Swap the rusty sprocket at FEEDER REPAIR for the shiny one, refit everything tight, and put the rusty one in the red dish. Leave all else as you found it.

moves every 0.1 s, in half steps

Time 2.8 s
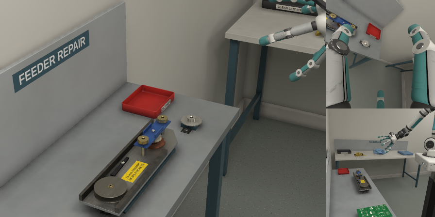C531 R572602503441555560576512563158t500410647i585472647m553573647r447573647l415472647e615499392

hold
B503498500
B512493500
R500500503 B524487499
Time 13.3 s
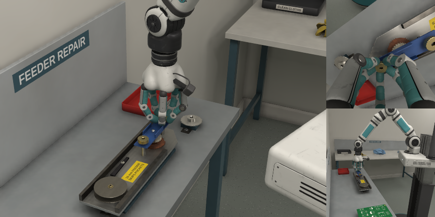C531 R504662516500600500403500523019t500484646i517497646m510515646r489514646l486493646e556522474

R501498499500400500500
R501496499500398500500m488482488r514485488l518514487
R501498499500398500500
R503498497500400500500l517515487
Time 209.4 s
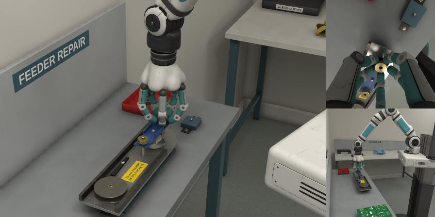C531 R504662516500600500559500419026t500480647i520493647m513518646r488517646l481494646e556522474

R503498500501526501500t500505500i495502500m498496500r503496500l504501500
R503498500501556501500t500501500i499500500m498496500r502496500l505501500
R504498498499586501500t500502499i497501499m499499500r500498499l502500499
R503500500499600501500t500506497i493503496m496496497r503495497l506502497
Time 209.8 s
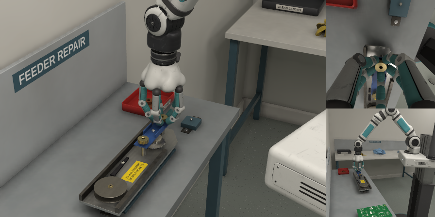C531 R504662516499600500522500402022t500481648i519493648m512515647r490515647l483494648e556522473

R504500501500602500500t500510495i488505493m494493494r505492494l510503493
R503498500500602500500t500510495i487505493m493491494r507490494l513504493
R504498498500604500500r507490493
R504498498500604500500
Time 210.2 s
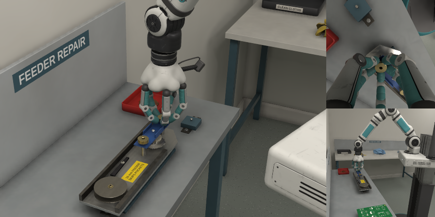C531 R504662516500600500447500415020t500483647i517494646m511515646r490515646l483495646e556522474

R503498500499602501500r506490494
R503498500499602501500
R503498500500602500500
R503498500499602499500
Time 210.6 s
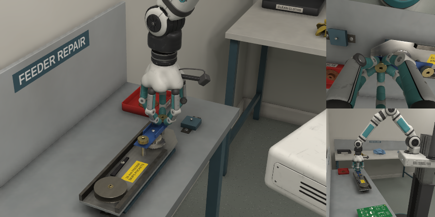C531 R504662516500600500403500476020t500483647i517494646m511515646r490515646l483495646e556522474

R503498500499604501500
R503498500500604500500
R503498500500602500500
R501498499500602500500
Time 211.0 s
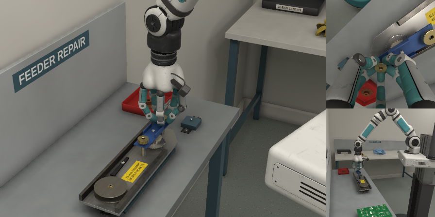C531 R504662516500600500414500551020t500483647i517494647m511515646r490515646l484495646e556522474

R503498500499602501500
R503498500499602501500
R503498500500604500500
R503498500500604500500
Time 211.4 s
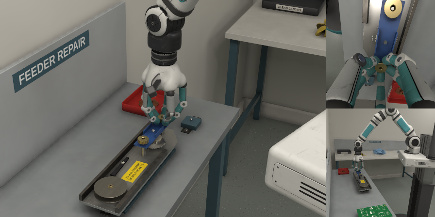C531 R504662516500600500474500597020t500483647i517494647m511515646r490515646l484495646e556522474

R503498500500602500500
R503498500500602500500
R503498500500602500500
R503498500500602500500
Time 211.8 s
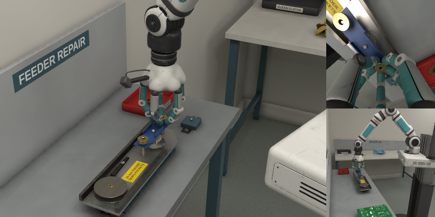C531 R504662516500600500548500587020t500483647i517494647m511515646r490515646l484495646e556522474

R503498500500602500500
R503498500500604500500
R503498500500604500500
R503498500500602500500
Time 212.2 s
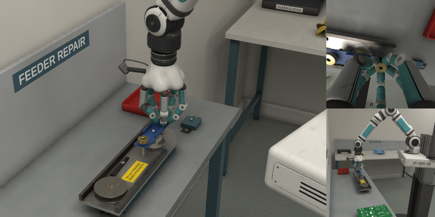C531 R504662516500600499596500528020t500483647i517494647m511515646r490515646l484495646e556522474

R503498500500602500500
R504498501500602500500
R504498501500576500500
R503498500500534500500
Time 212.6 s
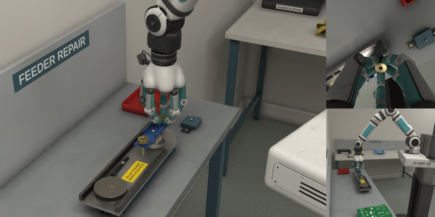C531 R504662516500600499592500460020t500483647i517494647m511515646r490515646l483495647e556522474

hold
hold
Rt500506497i491502496m495494496r504493496l508503496
R504498501500498500500t500502499i497501499m499498499r501498499l502501499
R504498501500494500500t500499500i501500500m501500500r500501500l499500500
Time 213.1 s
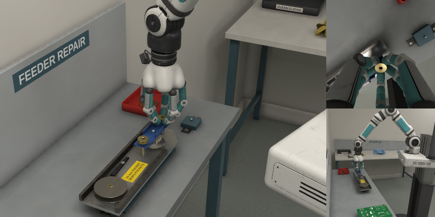C531 R504662516500600499591500458020t500482647i518494647m511515646r490515646l483495647e556522474

R503498500500484500500m501501500
R503498500501450501500t500499500i501500500r500501500
R503498500501416501500i501500500m501501500r500501500l499500500
R504498498500400500500t500497500i503499500m502503500r498503500l497499500
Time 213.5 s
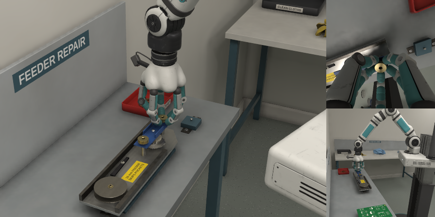C531 R504662516499600500600501493024t500480647i519494647m512516646r489517647l481494647e556522474

R503498500500396500500t500496499l496499499
R503498500500396500500m501502500
R503498500500396500500t500498500r499500500
R503498500500396500500
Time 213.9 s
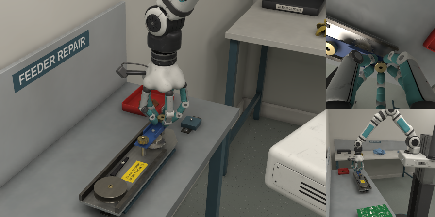C531 R504662516500600500576500565030t500477646i522493647m513519646r487519646l478493646e556522474

R503498500500398500500r499500500
R503498500500398500500
R503498500500396500500
R503498500500396500500
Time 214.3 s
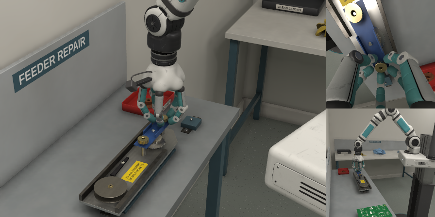C531 R504662516500600500508500600031t500476647i522493647m513519646r486519647l478493646e556522474

R503498500500396500500
R503498500500396500500
R503498500500398500500i501498500
R503500500500398500500
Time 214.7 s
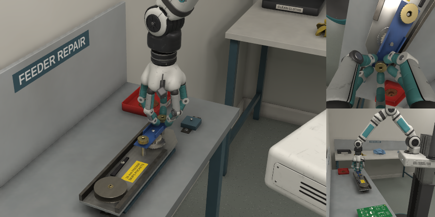C531 R504662516500600500436500577031t500476647i522493647m513519646r486519647l478493646e556522474

R503498500500396500500i501499500
R503498500500396500500
R503498500500396500500
R503500500500396500500
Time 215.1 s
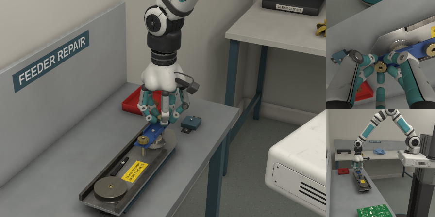C531 R504662516500600500400500509031t500476647i522493646m513519646r486519647l478493646e556522474

R503498500500396500500
R503498500500396500500m502501501
R503498500500398500500
R503498500500398500500
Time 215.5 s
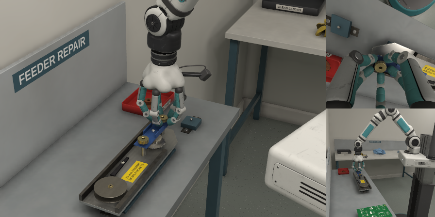C531 R504662516500600500423500436031t500476647i522493647m513519646r486519647l478493646e556522474

R503498500500396500500
R503498500500396500500
R504500498500396500500
R504500498500396500500
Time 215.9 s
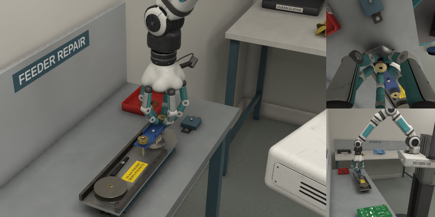C531 R504662516500600500490500400030t500476647i522493647m514519647r486518646l478493646e556522474

R503498500501396501500
R501498501501398501500
R503498500500424500500
R503498500500466500500
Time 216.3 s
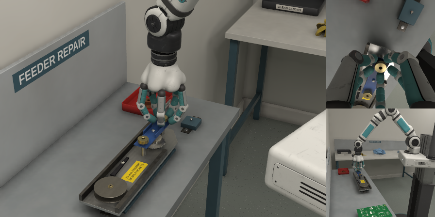C531 R504662516500600500557500418031t500476647i522493647m514519647r486518646l478493646e556522474

hold
Rr500502501
Rt500501500
Rt500505500i496501500m498497500r502499501l503501501
Rt500506500i495502500m497496500r503497501l504501501
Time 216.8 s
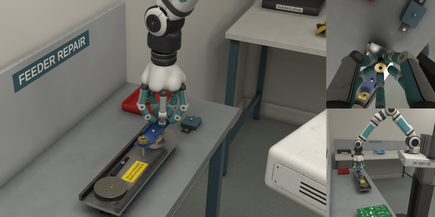C531 R504662516500600500559500420029t500478647i522493647m514519647r486517646l478493646e556522474

R503498500500508500500t500506500m497496500r503497500l504501500
R503498500500518500500i495502500m497496500r504496500l506502500
R503498500499544501500t500500499i495502500m497496500r501499500l506502500
R503498500499576501500i500500499m500499500l503501500
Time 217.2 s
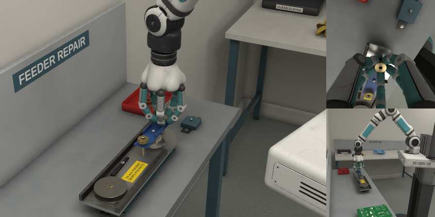C531 R504662516500600500545500411022t500481648i518494648m511515648r489516648l482494648e556522474

R503500500500596500500t500508496i492503495m495494495r505492495l507502495
R503500500500602500500t500513494i486505491m491489491r509487491l514504491
R503500500500604500500t500516493i481507489m488485489r511483488l519505488
R503498500500604500500
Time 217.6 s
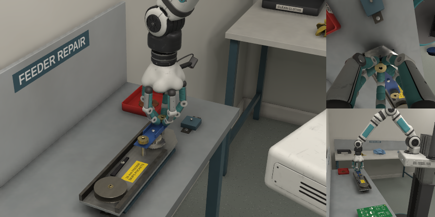C531 R504662516500600500472500404019t500483647i517495646m511514646r490515647l483495646e556522474

R503498500500602500500i483506490l517504490
R503498500500602500500i483505490
R503498500500602500500r511484489
R503498500499602501500
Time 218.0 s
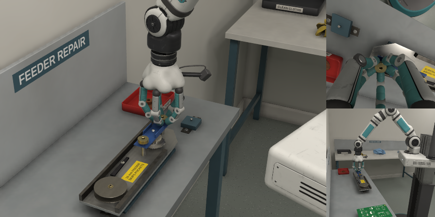C531 R504662516500600500413500451019t500483647i517495646m511514646r490515647l483495646e556522474

R503498500499604501500
R503498500500604500500
R503498500500602500500
R503498500499602501500
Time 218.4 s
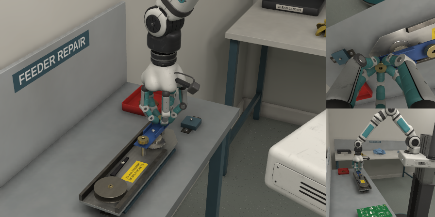C531 R504662516500600500403500526019t500483647i517495646m511514646r490515647l483495646e556522474

R503498500499602501500
R503498500500604500500
R503498500500604500500
R503498500500602500500
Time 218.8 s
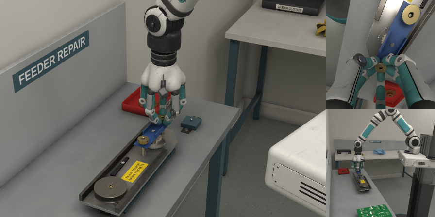C531 R504662516500600500449500586019t500483647i517495646m511514646r490515647l484495646e556522474

R503498500500602500500
R503498500500602500500
R503498500501604501500i482504490m488486490r512484489
R503498500501604501500
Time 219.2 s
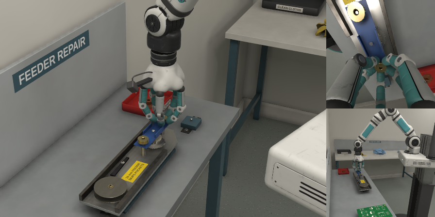C531 R504662516500600500524500597019t500483647i517495646m511514646r490515647l484495646e556522474

R503498500500602500500
R504498501500602500500
R504498501500602500500
R503498500500602500500
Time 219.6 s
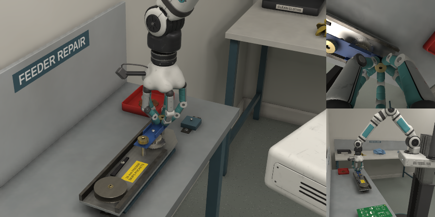C531 R504662516500600499585501553019t500483647i517495646m511514646r490515647l484495646e556522474

R503498500500604500500
R503498500500604500500
R503498500501602499500
R503498500501590499500
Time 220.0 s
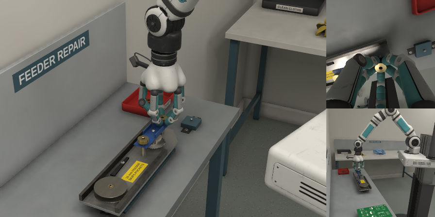C531 R504662516500600500598500479019t500483647i517495646m510514646r490515647l483495646e556522474

R503498500500552500500
hold
hold
Rt500513493i484504491m489487491r509485490l515505491
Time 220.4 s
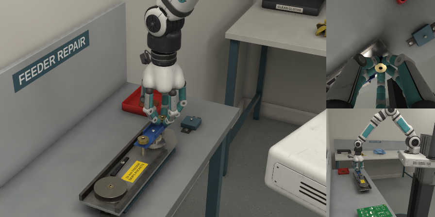C531 R504662516500600500590500457019t500483647i517495646m510514646r491515647l484495646e556522474

R503498500500496500500t500506497i493502496m495494496r504493496l507502496
R503498500500494500500t500499500i500500501m500500501r500500501l500499500
R504498498500484500500i501500500m501500500r500501500
R503498500500450500500t500499500m501501500r500501500l499500500
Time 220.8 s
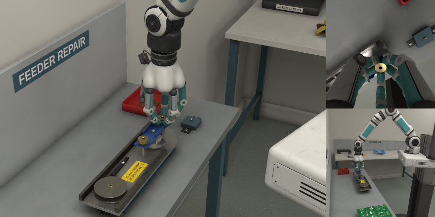C531 R504662516500600500593500463022t500481648i518495647m511515647r489516647l482494647e556522474

R503500500500414500500i500499499r500501499
R503498500500398500500t500499499i501499499m501501499r499502499l498501499
R503498500500394500500t500495499i503496499m503504499r497505499l495500499
R504500498499392501500t500495499m502503500r497504500
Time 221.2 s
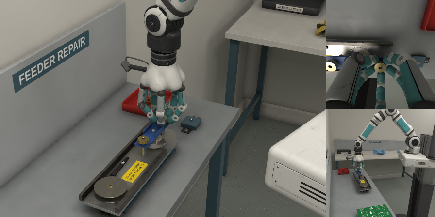C531 R504662516500600500595500532026t500479647i520494646m512517646r488518646l480494646e556522474

R504500498499394501500t500497499i502498500r498502500
R503498500500394500500t500499500l499499501
R501498501500394500500r500499500
R501498501500394500500t500501500
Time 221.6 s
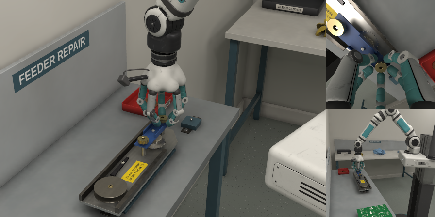C531 R504662516500600500542500591032t500476646i522493646m514519647r486520646l477493647e556522474

R503498500500394500500t500501500l501500500
R503498500500394500500
R503498500499394501500
R503498500499394501500
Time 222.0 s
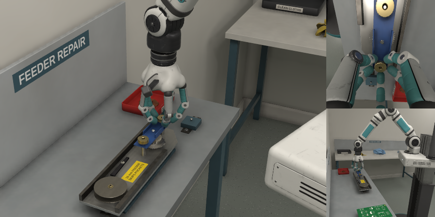C531 R504662516500600500464500593031t500477646i521494646m514519647r486519646l477493647e556522474

R504498498500394500500i501498501
R503498500501394501500
R503498500501394501500
R503498500500394500500
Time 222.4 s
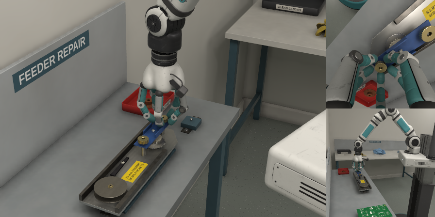C531 R504662516499600500408499540031t500477646i522493646m514519647r486519646l477493647e556522474

R503498500500394500500
R503500500500394500500
R503500500500394500500
R503498500500394500500
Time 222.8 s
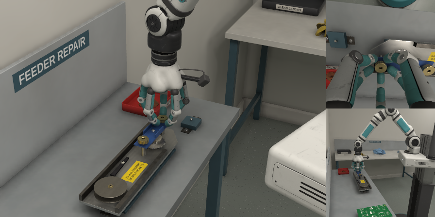C531 R504662516500600499408500462030t500477646i522493647m513519646r486519646l477493647e556522474

R503498500501400501500
R503498500501438501500
R503498500500478500500
Rm501500500
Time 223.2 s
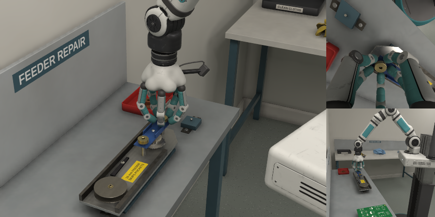C531 R504662516500600500436500423030t500477646i522492647m513519647r486519646l477493647e556522474

hold
Rt500501500i499501500m500498500r500499500l502501500
R503498500500502500500t500505500i496502500m498496500r502496500l505502500
R503498500500504500500i495502500
R504498498500512500500t500505500i495502500m497496500r503496500l501500499
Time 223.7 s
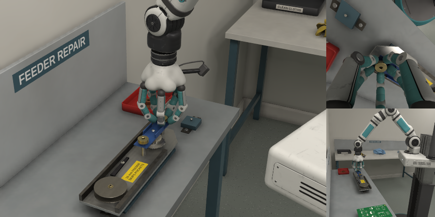C531 R504662516500600500435500424024t500480647i519494647m512516647r488517646l479493648e556522474

R504500498500526500500t500505500i495502500m500499500r503496500l500500499
R503500500500558500500t500501500i498500499m499499499r501499500l503501499
R503500500500588500500t500505497i493502496m495494496r505494496l509503497
R503500500500602500500t500509494i486506491m491488492r508488491l516505492
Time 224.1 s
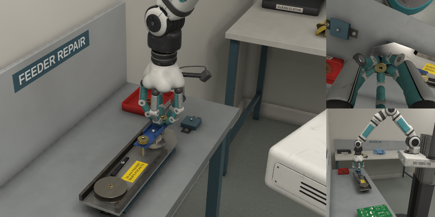C531 R504662516500600500410500457022t500482647i517494647m511515646r489516647l482494646e556522474

R503498500500606500500t500513492i483507489m488485489r510484488l518506490
R503498500500606500500t500512493m489486490r509484489l516505490
R503498500500604500500r509485490
R503496500500604500500t500511494l515506491
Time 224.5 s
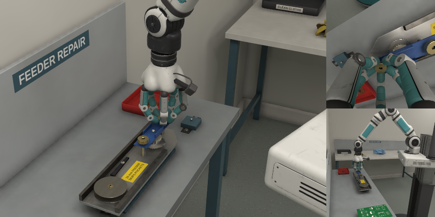C531 R504662516500600500406500534019t500483646i517495646m511514646r490515646l484494646e556522474

R503496500500606500500
R503496500501606501500
R503496500501606501500
R503496500500604500500
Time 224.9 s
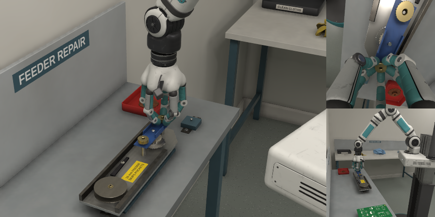C531 R504662516500600500458500591019t500483646i517495646m511514646r490515646l484495646e556522474

R503498500500604500500
R504498501500606500500
R504496501500606500500
R504496501500604500500
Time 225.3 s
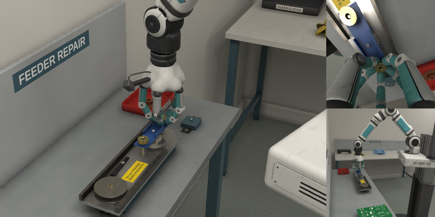C531 R504662516501600500535500594019t500483646i517495646m511514646r490515646l484495646e556523474

R503496500501604501500
R503496500501606501500r508484490l515506491
R504496501500606500500
R504496501500606500500m487488490r507484490l515504491
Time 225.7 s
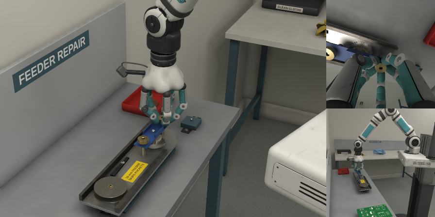C531 R504662516500600500591500541019t500483646i516493646m512513646r490515646l483497646e556523474

R506496500500606500500
R504496498501606501500i487511491m485491491r506483490l517499491
R504496498500598500500i488514492m483493492r504482491l518496492
R504496498500562500500i489515492m481495492r503481491l519494492
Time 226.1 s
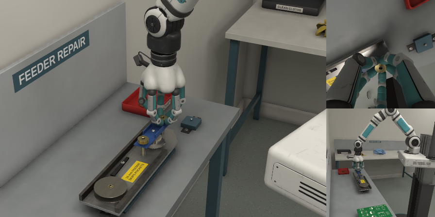C531 R504663516500600500594500466019t500483646i514490645m514510645r493516645l482500645e556522474

Ri489516492r502481491l519493491
Ri489516491m480495491l520492490
hold
Rt500509495i490509493m488493493r505488493l515499492
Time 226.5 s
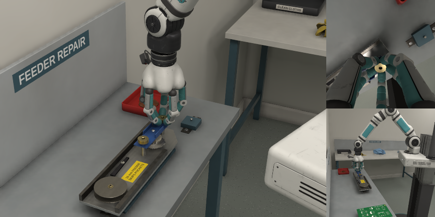C531 R504662516500600500591500458019t500483646i515492646m513512646r492516645l482497646e556522474

Rt500503498i497504498m495498498r501495498l506499498
R504498498500500500500t500499500i500499500m501500500r500501500l500501500
Rl499500500
R503498500i501501500m500501500r499501500
Rt500500499m500501500l499499500
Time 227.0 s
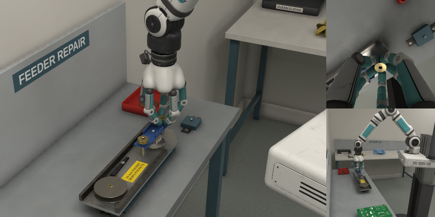C531 R504662516500600500591500458023t500480646i516489647m515512646r492517646l480499646e556522474

Rt500498500i503501500m501503500r498502500l497498500
Rt500493500i509500499m502508500r495505500l493495500
R503496500t500489500i514500499m503511500r492507500l491494500
R503482500t500488500i514499500m505512500r490509501l490493500
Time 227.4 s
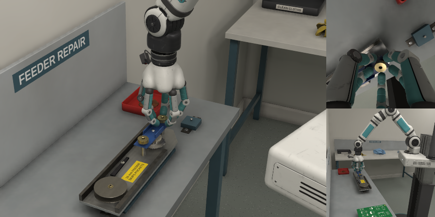C531 R504662516500600500591500458038t500472646i526490646m517520646r486522646l474494646e556522474

R503466500501496501500t500488500i512498501m506511500r490510501l489494500
R504450498504486507500t500489501i511497501m506511501r491510501l489495501
R507440496509474511500t500490500i510497500m506510500r493509500l490496500
R514422491516462515500t500494500i507498500m504507500r496505500l493497500
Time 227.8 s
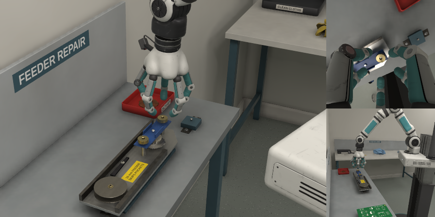C531 R504651516494600505595507471066t500459647i538487646m524532646r476533647l462488646e562516469

R519410485522452518500l496498500
R526418481526448516500
R529438478527450515500
R526458481527454512500
